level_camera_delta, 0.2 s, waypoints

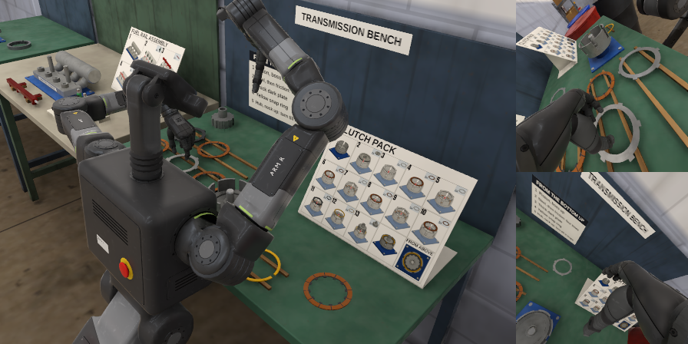R 45 441 1095, 0 100 0, 72 0 69, 96, tips 15 -12 123, 21 106 124, 4 106 125, -13 107 122, -28 104 102. L -254 810 1347, 0 100 -1, -75 0 66, 32, tips 15 -15 124, 15 -79 125, 6 -43 74, -10 -40 66, -21 -39 60. Base. Camera 1713, 1 55 84, 100 -2 0

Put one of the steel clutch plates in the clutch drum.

R500500500500500500500 L500510503501500499500t500500500i500500500m500500500r500501500l500500500 B500500500
